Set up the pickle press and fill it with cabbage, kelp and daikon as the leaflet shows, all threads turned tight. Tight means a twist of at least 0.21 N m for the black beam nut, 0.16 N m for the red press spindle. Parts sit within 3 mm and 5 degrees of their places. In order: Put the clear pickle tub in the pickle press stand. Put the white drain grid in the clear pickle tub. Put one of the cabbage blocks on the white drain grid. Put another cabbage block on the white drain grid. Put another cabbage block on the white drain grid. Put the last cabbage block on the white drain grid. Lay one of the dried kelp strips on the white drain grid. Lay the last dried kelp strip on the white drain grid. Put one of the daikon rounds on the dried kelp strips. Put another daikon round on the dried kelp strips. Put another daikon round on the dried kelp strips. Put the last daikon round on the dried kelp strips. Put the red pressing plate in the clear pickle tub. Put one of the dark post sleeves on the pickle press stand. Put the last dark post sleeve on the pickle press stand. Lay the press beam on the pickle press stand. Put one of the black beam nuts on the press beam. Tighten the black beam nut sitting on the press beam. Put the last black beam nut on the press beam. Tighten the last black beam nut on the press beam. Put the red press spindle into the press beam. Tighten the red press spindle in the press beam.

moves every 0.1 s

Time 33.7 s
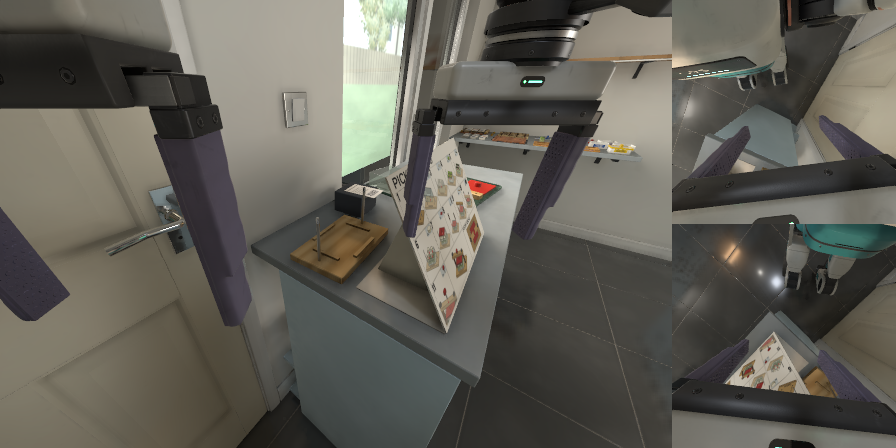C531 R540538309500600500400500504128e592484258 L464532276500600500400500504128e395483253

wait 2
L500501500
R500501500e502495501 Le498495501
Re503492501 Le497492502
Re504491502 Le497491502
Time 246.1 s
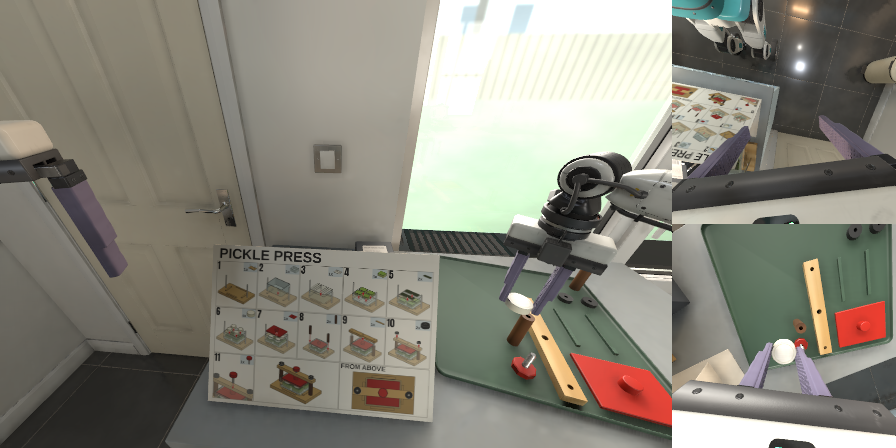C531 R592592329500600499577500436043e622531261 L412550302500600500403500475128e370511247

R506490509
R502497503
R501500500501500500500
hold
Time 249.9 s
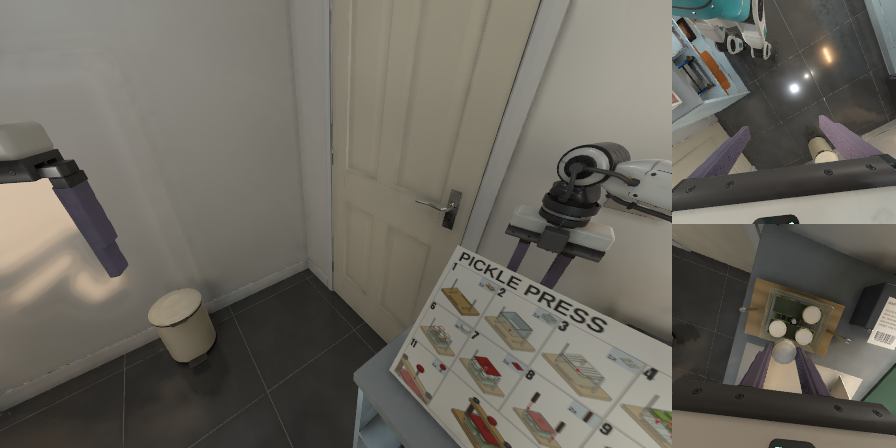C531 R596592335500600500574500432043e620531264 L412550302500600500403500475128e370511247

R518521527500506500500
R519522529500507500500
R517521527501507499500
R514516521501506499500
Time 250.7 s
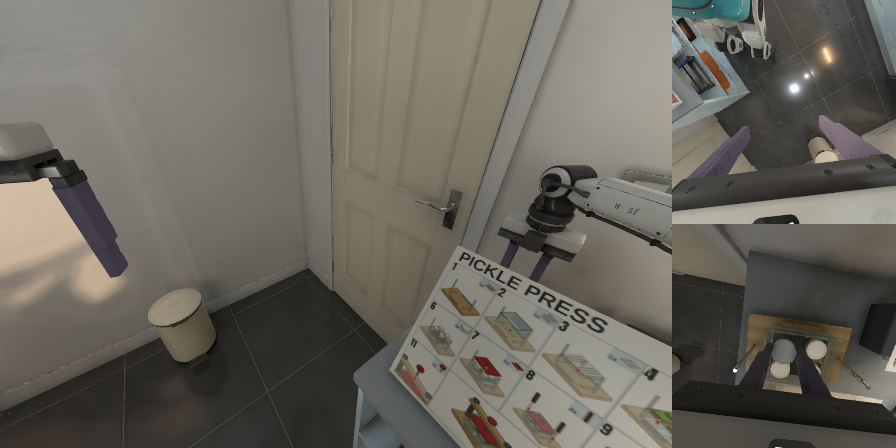C531 R606604350499600500564500423043e610536275 L412550302500600500403500475128e370511247

hold
R500500500
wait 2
R500502500
R501504500
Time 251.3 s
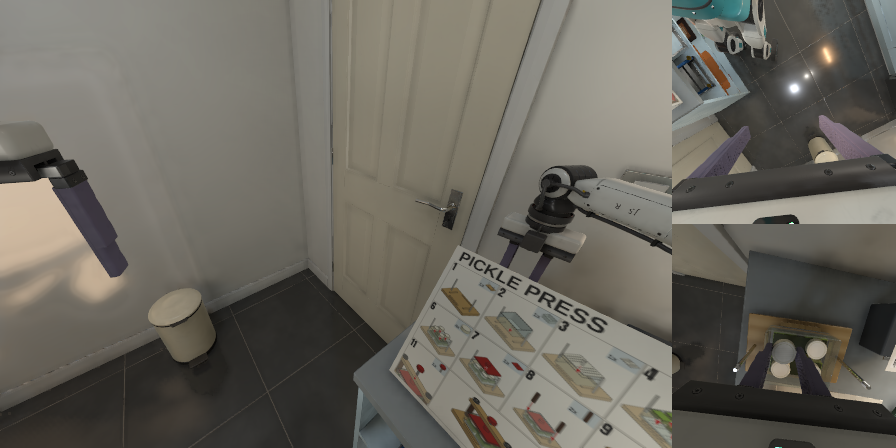C531 R606604350500600500564501423043e610537275 L412550302500600500403500475128e370511247

R501508500
R500512500
R500515500
R500517500
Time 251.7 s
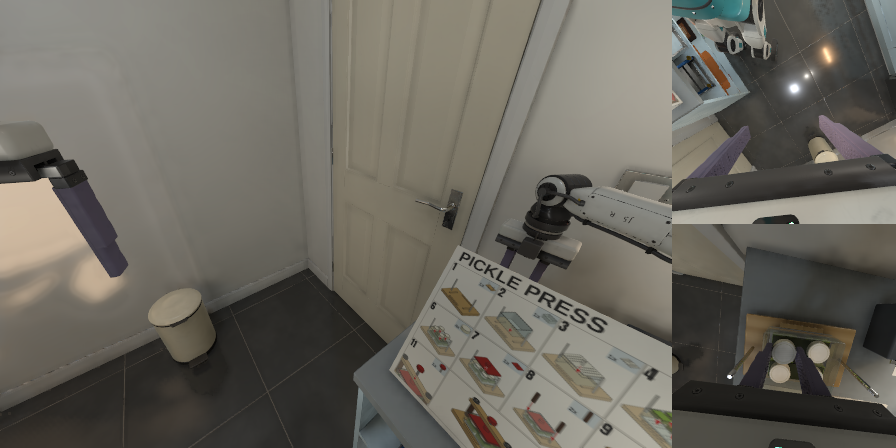C531 R607609350500600500564500423043e610539275 L412550302500600500403500475128e370511247

R500515501
R500512500
R500506500
R500502500500500499504
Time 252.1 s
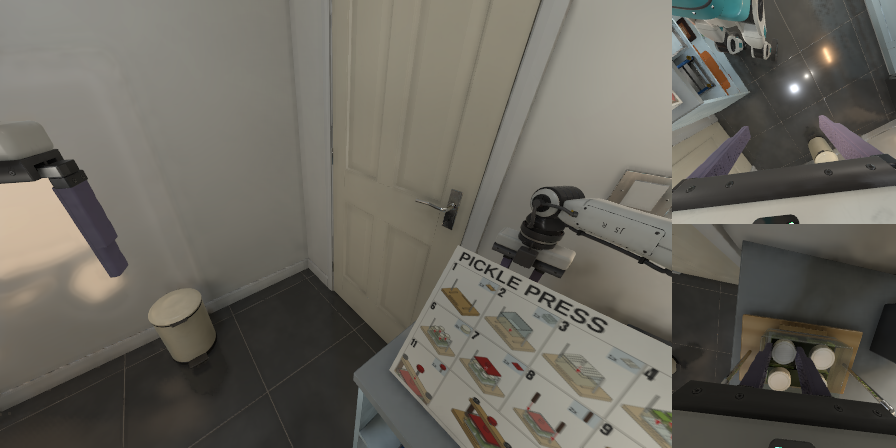C531 R607614350500600500564500423043e610541275 L412550302500600500403500475128e370511247

hold
hold
hold
hold
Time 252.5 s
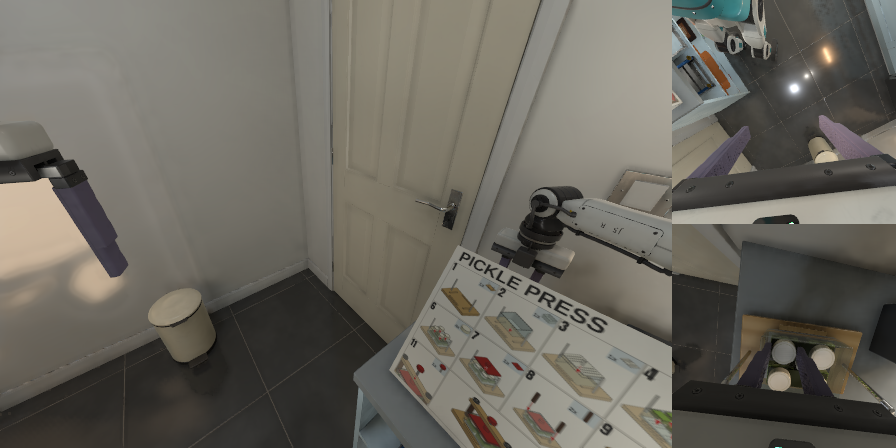C531 R607614350501600500564500423047e610541275 L412550302500600500403500475128e370511247

hold
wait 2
R500494500
R500487500
R500481500
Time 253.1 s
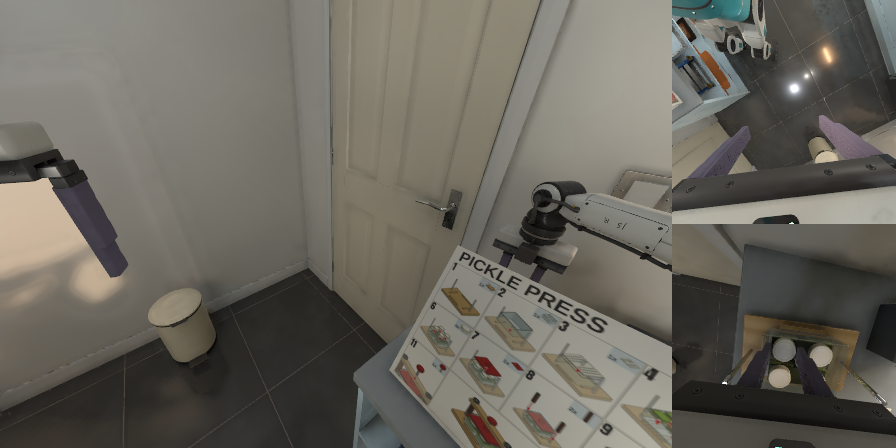C531 R607611350501600500564500423047e610540275 L412550302500600500403500475128e370511247

R500479499500499500500
R504483495499494500500
R508490491499490500500
R508495492500490501500
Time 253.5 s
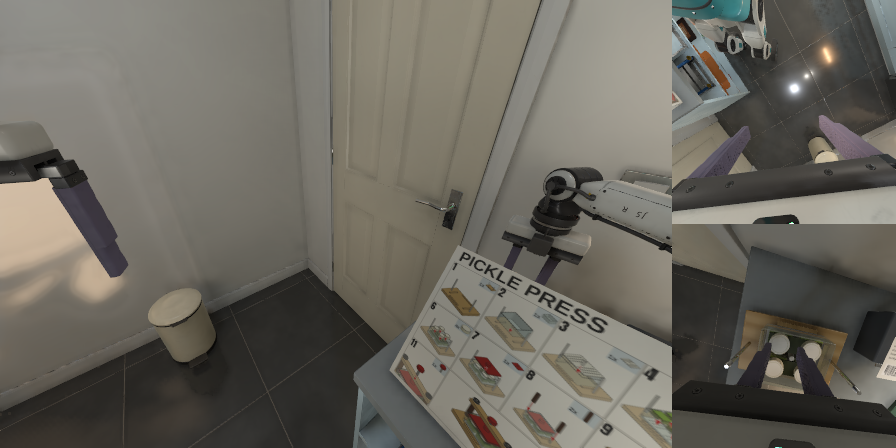C531 R609604348500600500571500430047e612537273 L412550302500600500403500475128e370511247

R506497494500492500500
R503498497500496500500
R501499499
hold
hold
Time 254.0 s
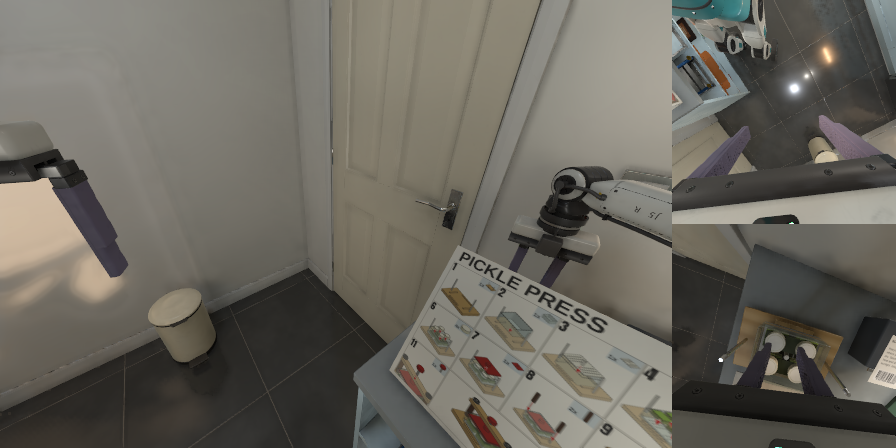C531 R610603347500600500575500434047e614536272 L412550302500600500403500475128e370511247

B500500498
B500500491
B500500481
B500500471
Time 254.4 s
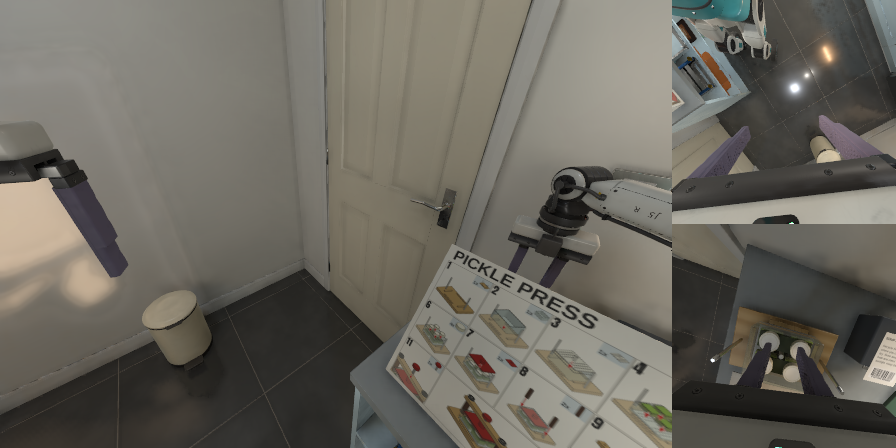C531 R610603347500600500575500434047e614536272 L412550302500600500403500475128e370511247

R501501499 B500500462
R501500499 L501500501 B500500454
R501500499 B500500446
B500500439
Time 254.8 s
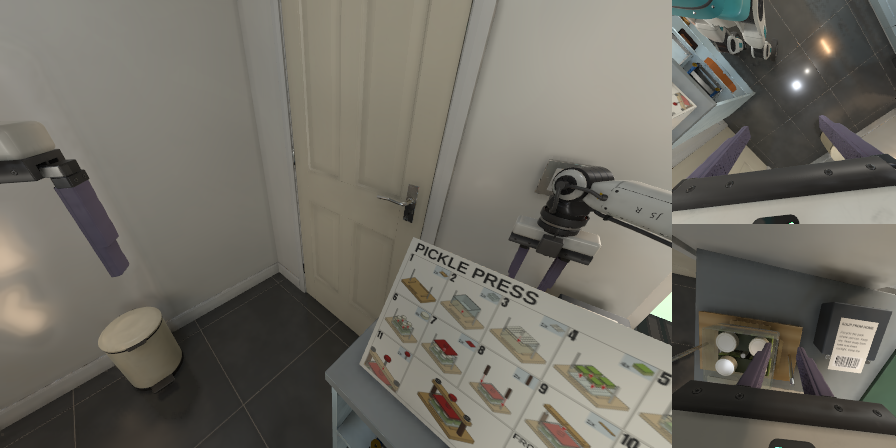C531 R610603346500600500575500434047e614536271 L413550302500600500403500475128e370511247

B500500433
R501500500 L501500500 B500500428
B500500424
B500500422
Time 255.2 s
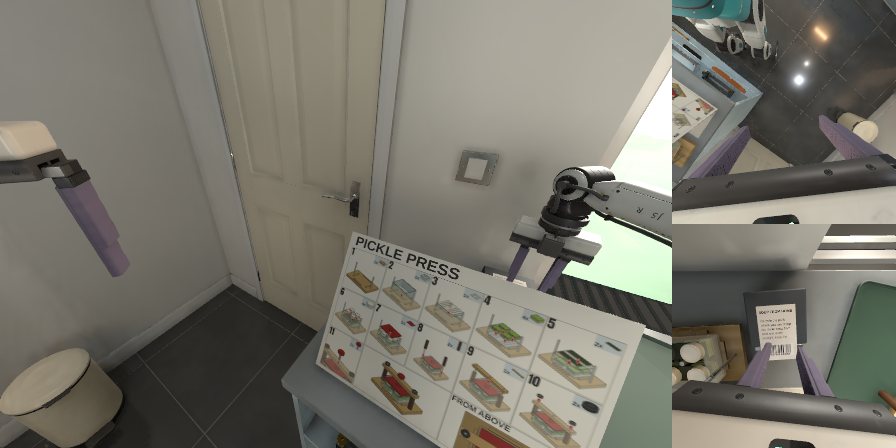C531 R610603346500600500575500434047e614536271 L413550302500600500403500475128e370511247

R500500499 B500500421
R500500499 B500500422
B500500423
B500500425
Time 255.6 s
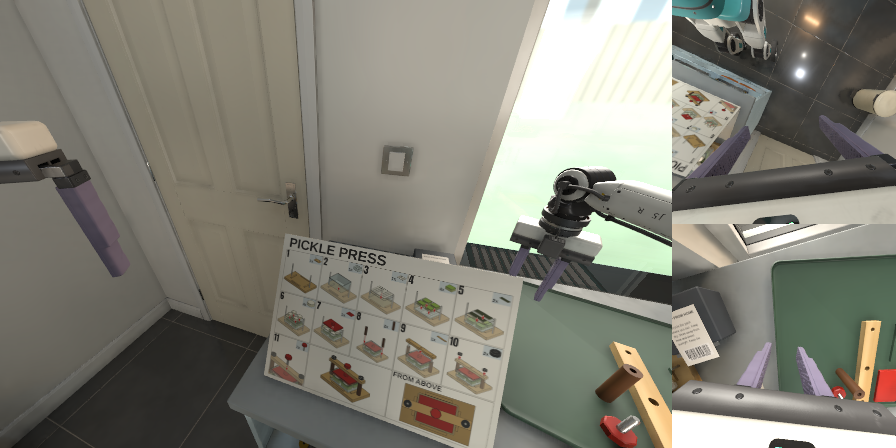C531 R610604346500600500575500434047e614537271 L413550302500600500403500475128e370511247

B500500429
B500500434
B500500440
B500500447
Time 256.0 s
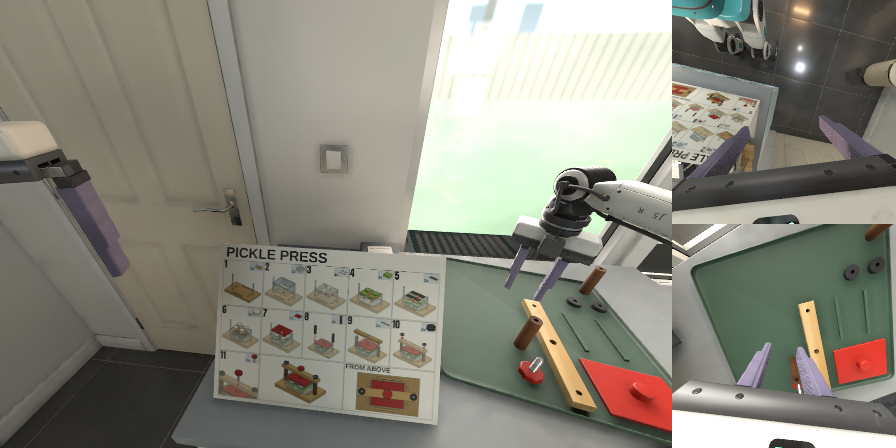C531 R610604346500600500575500434047e614537271 L413550302500600500403500475128e370511247

R499500501 B500500455
L499500500 B500500463
B500500473
R499500500 L499500499 B500500483
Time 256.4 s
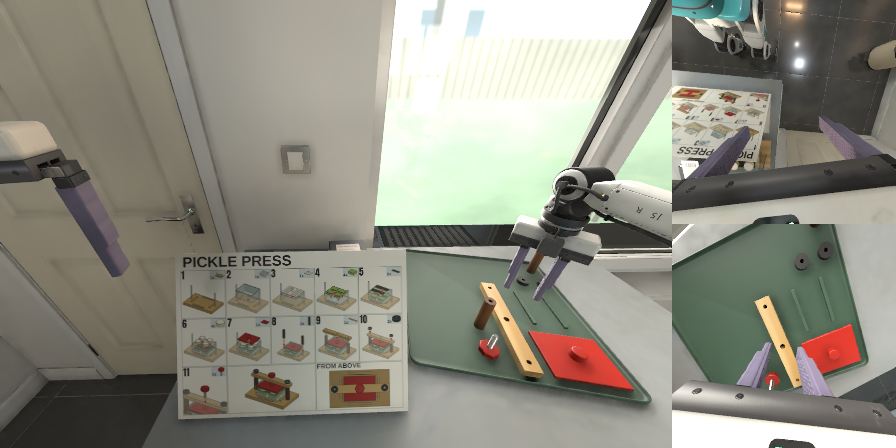C531 R610604346500600500575500434047e614537271 L413550302500600500403500475128e370511247

R498500501 B500500492
L499500499
hold
hold
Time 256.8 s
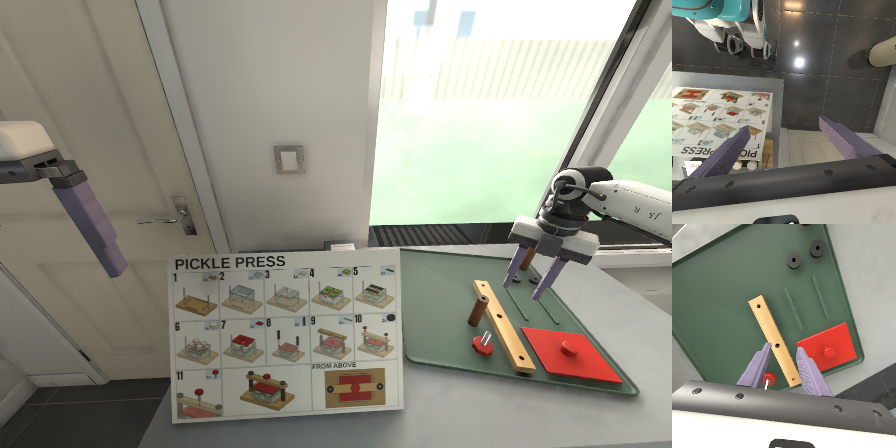C531 R610604347500600500575500434047e614537272 L412550302500600500403500475128e370511247

hold
R507505492500497500500
R514511483500494500500
R523517473500491500500
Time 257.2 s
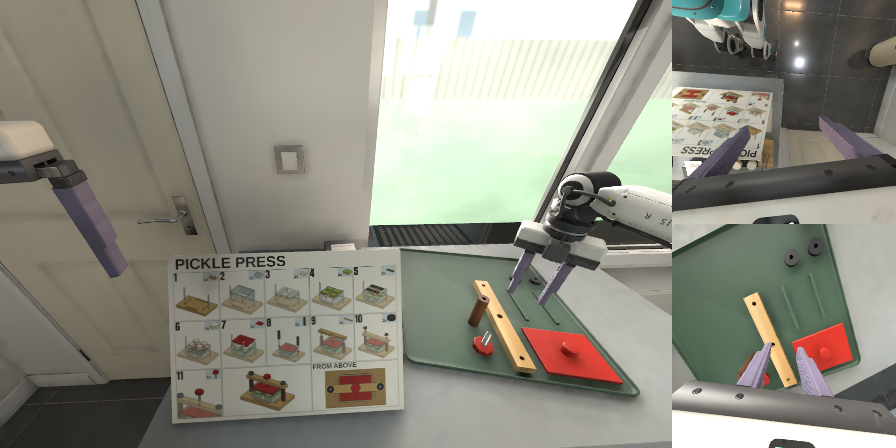C531 R613606343500600500578500437047e617537268 L412550302500600500403500475128e370511247

R529521467500488500500
R531522465500487500500
R529521467500487500500
R522517474500490500500
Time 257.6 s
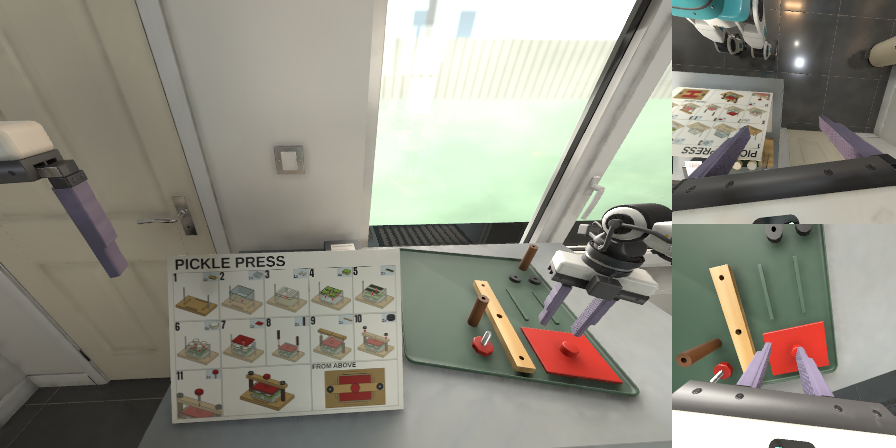C531 R625615328500600500588500453047e627541253 L412550302500600500403500475128e370511247

R514511483499494500500
R507505492499497500500
hold
hold
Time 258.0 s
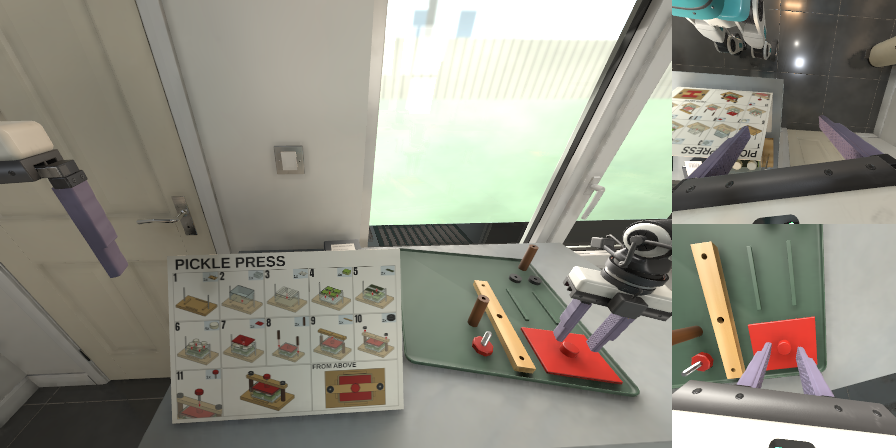C531 R629618324500600500591500458047e629542249 L412550302500600500403500475128e370511247

hold
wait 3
R500504499
R500508498
R500513498
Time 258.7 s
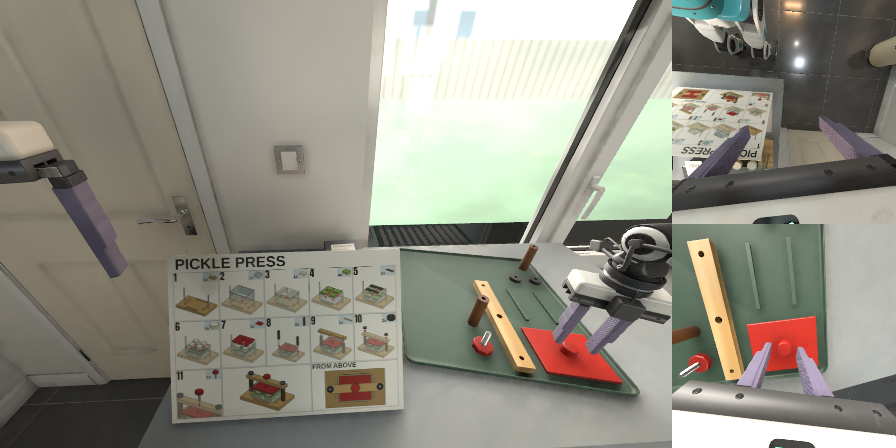C531 R629620323500600500591500458047e629542249 L412550302500600500403500475128e370511247

R500515499
R500513500
R500509500
R500505500
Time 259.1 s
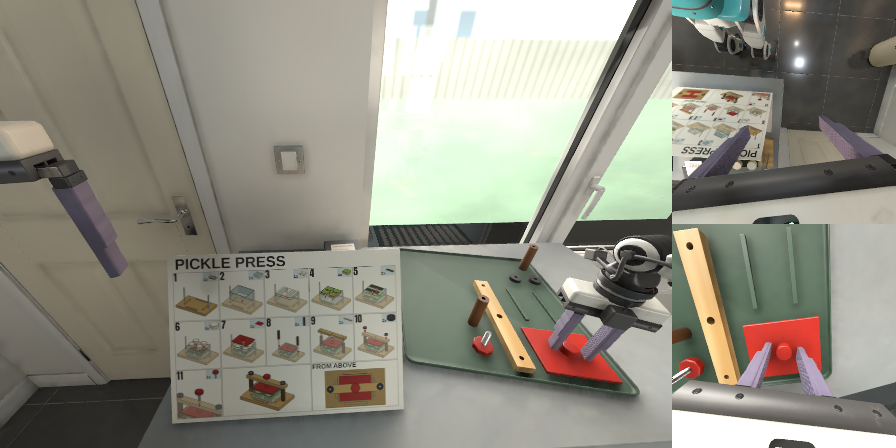C531 R629626323500600500591500458047e629544250 L412550302500600500403500475128e370511247

hold
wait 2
R500500500500500500475
hold
hold
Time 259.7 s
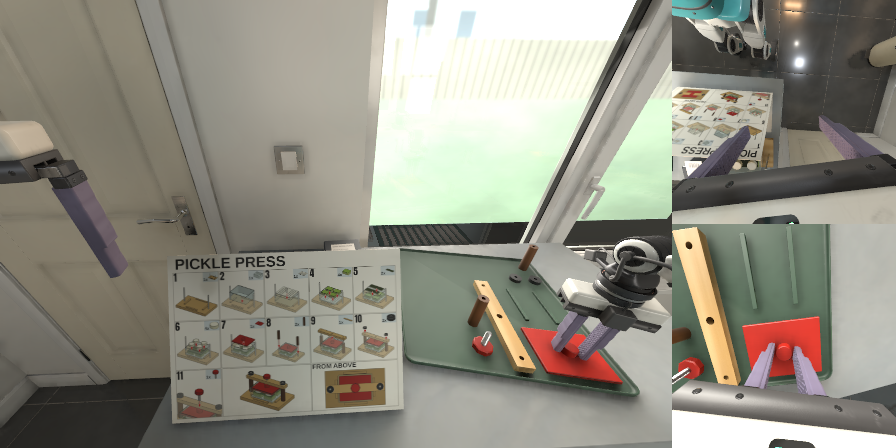C531 R629626323500600500591500458027e629544250 L412550302500600500403500475128e370511247

hold
hold
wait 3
R500492500
R500482500500501500500
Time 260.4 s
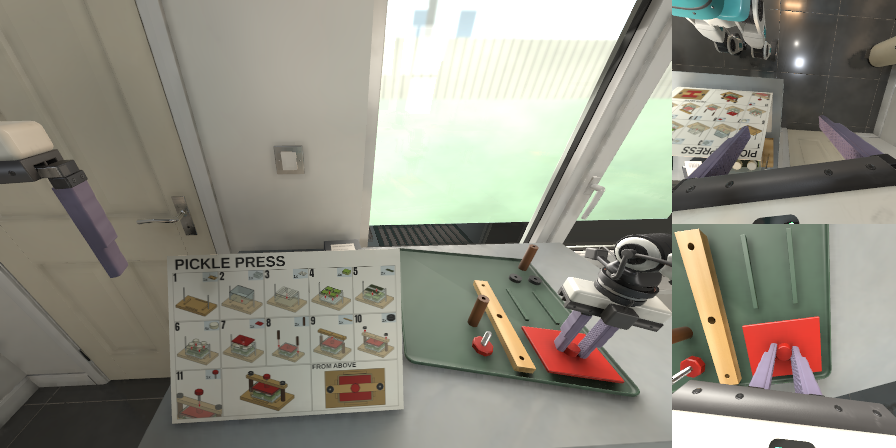C531 R629623323500600500591500458027e629544249 L412550302500600500403500475128e370511247

R499469500501506500500
R498461499500513500500
R498454499500517500500
R497452500500518501500
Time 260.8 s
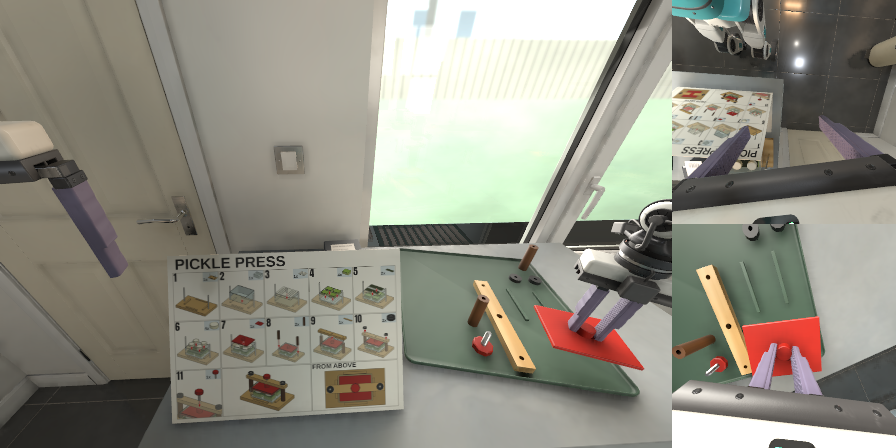C531 R628606323500600501580500441027e630540247 L412550302500600500403500475128e370511247

R497454499499517501500e498485503
R497458499499516500500e498486502
R498468500500512500500e498489503
R499480500500508500500
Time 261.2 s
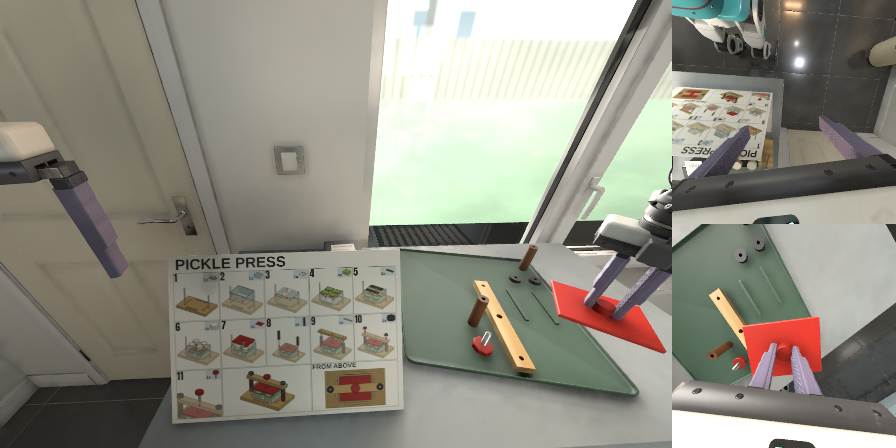C531 R627590323500600500566500425027e629534248 L412550302500600500403500475128e370511247

R500490500
hold
R500500500
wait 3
B500500502
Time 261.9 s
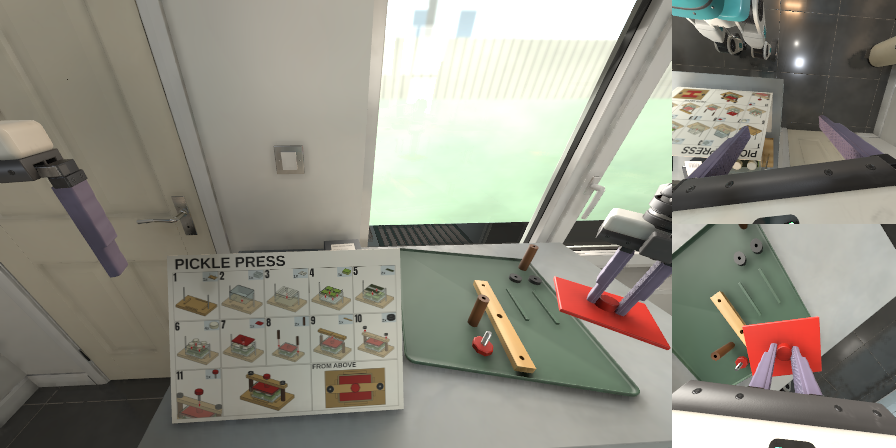C531 R627588323500600500565500424027e629533249 L412550302500600500403500475128e370511247

B500500508
B500500517
B500500526
R499499500 B500500535
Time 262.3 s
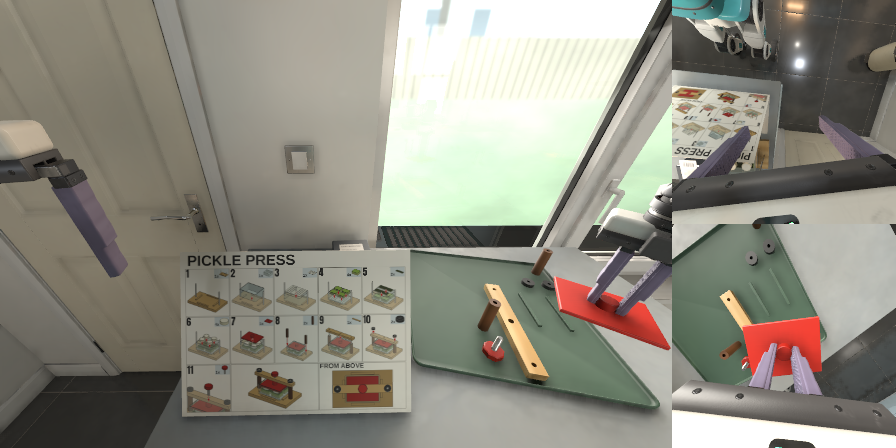C531 R627588323500600500565500424027e629533249 L412550302500600500403500475128e370511247

R499499501 L499500499 B500500543
B500500550
B500500556
R499500500 B500500562
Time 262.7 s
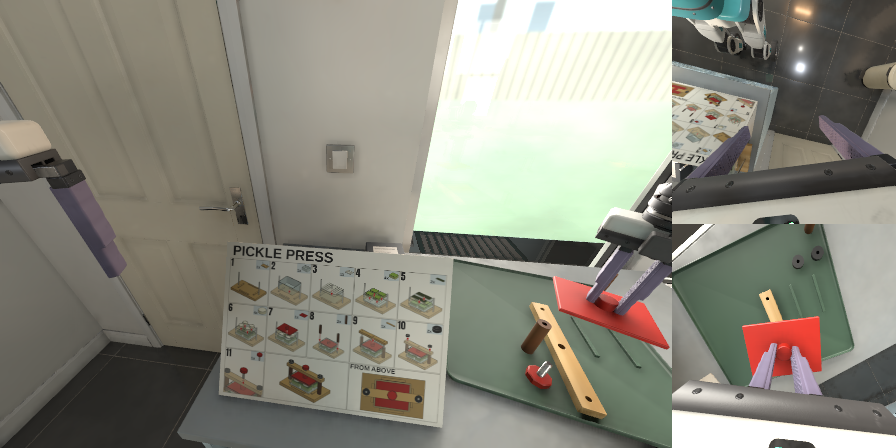C531 R627588323500600500565500424027e629533249 L412550302500600500403500475128e370511246

B500500568
R499499500 L499500500 B500500572
R499499500 B500500576
L499500499 B500500578
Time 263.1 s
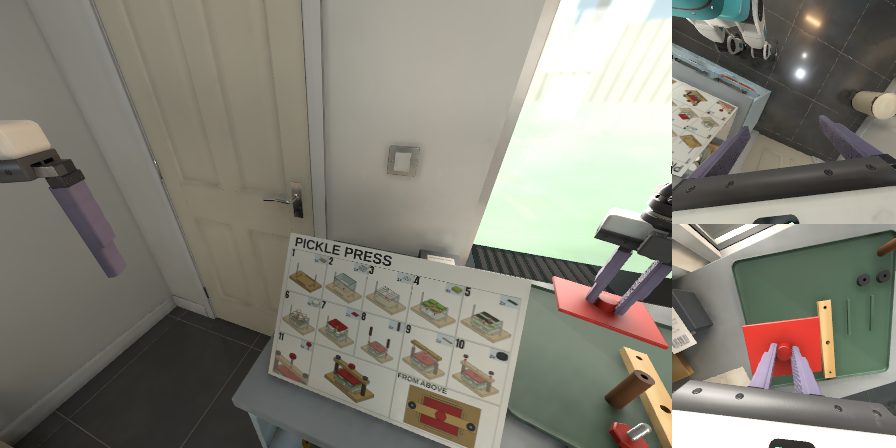C531 R627588323500600500565500424027e629533249 L412550302500600500403500475128e370511246

B500500580
B500500580
B500500580
B500500579
